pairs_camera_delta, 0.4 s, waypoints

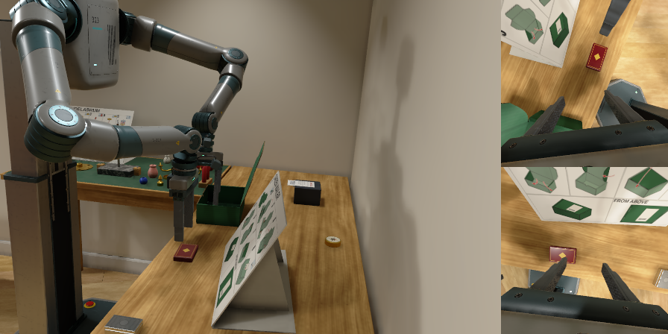R -187 176 1200, -5 96 26, -12 26 -96, 86. L -168 113 1414, -7 100 3, -92 -5 -39, 98. Base. Camera 610, 6 -96 -26

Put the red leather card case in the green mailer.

R: position x=-43 y=+40 z=-140 rotation rx=-0.1 ry=+1.0 rz=+0.7 | L: position x=-21 y=+42 z=-121 rotation rx=-2.5 ry=+25.5 rz=+0.9
